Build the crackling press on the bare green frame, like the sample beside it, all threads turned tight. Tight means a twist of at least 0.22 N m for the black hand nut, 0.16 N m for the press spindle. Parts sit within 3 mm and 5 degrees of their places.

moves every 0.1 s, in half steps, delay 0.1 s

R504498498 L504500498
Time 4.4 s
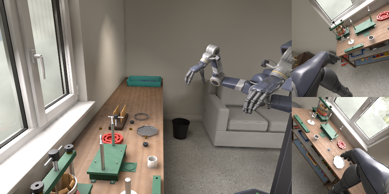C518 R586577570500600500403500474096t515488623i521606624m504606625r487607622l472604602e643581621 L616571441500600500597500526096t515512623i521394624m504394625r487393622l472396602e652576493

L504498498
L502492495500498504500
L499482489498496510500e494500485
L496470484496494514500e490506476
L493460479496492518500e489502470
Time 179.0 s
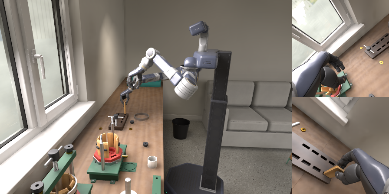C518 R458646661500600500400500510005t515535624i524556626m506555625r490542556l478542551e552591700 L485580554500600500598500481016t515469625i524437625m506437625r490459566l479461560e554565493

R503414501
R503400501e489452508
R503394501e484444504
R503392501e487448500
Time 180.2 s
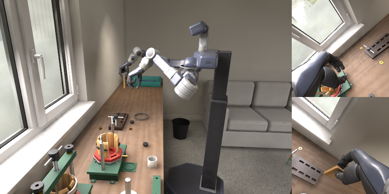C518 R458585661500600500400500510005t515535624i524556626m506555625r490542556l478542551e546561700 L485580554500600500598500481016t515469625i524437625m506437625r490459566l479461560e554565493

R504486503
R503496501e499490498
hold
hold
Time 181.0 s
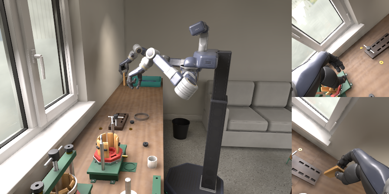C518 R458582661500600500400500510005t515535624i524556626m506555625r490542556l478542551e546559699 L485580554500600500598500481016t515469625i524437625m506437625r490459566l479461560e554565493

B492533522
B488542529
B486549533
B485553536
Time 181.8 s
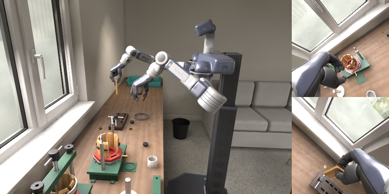C518 R449582592500600500400500492005t515535624i524556626m506555625r490542556l478542551e529559647 L495581492500600500600500499016t515469625i524437625m506437625r490459566l479461560e574565445

B489540527
B491530521
R501500511 B495520514
B498509507
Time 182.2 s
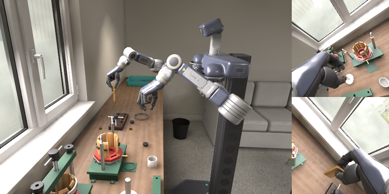C518 R450582559500600500401500483005t515535624i524556626m506555625r490542556l478542551e525559621 L505581463500600500600500508016t515469625i524437625m506437625r490459566l479461560e586565424

B501506504
B504512508
B506524516
B508536524
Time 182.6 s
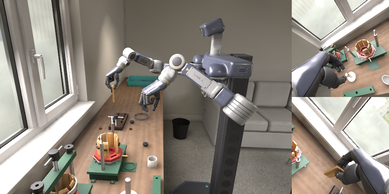C518 R449582554500600499402500481005t515535624i524556626m506555625r490542556l478542551e523559614 L506580459500600499600500510016t515469625i524437625m506437625r490459566l479461560e588565418

B510545530
B511551535
B511554537
B511555537
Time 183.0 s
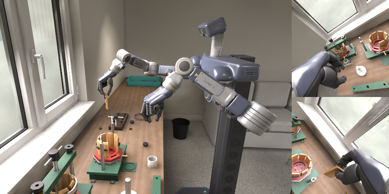C518 R443582512500600500404500471005t515535624i524556626m506555625r490542556l478542551e508559578 L509581424500600500598500520016t515469625i524437625m506437625r490459566l479461560e597566392

B511554537
B511551535
B510545531
B509537526
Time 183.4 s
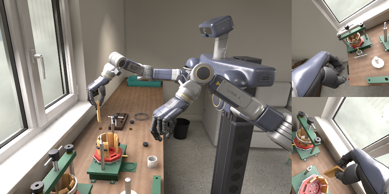C518 R442582476500600500408500462005t515535624i524556626m506555625r490542556l478542551e501559552 L516580394500600500595500530016t515469625i524437625m506437625r490459566l479461560e605565374

B507528520
B504518512
B501507505
hold
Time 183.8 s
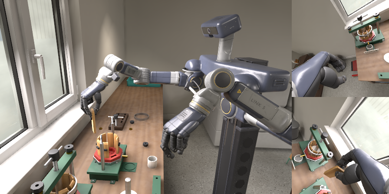C518 R442582451500600500410500456005t515535624i524556626m506555625r490542556l478542551e497559532 L522581375500600500593500536016t515469625i524437625m506437625r490459566l479461560e612565360

hold
hold
hold
hold
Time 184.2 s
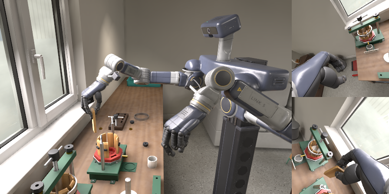C518 R442582453500600499410500456005t515535624i524556626m506555625r490542556l478542551e497559532 L522580377500600500593500536016t515469625i524437625m506437625r490459566l479461560e612565361

hold
hold
hold
hold
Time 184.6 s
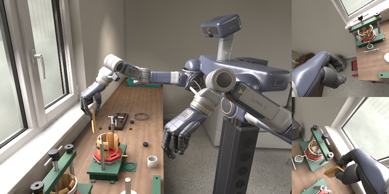C518 R442582452500600500410500456005t515535624i524556626m506555625r490542556l478542551e497559531 L522580375500600500593500536016t515469625i524437625m506437625r490459566l479461560e613565360

R513484502500486500500
R523472501500472500500
R536476508500466500500
R545488512500464500500
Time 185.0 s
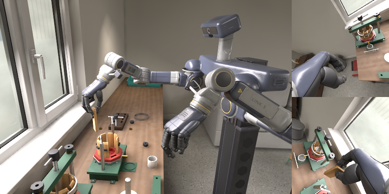C518 R445579452500600500416500446005t515535624i524556626m506555625r490542556l478542551e497558533 L522580376500600500593500536016t515469625i524437625m506437625r490459566l479461560e612565360

R548502518498464501500
R545514521498464501500
R540520524500464500500e502528538
R534526525500464500500e503528537
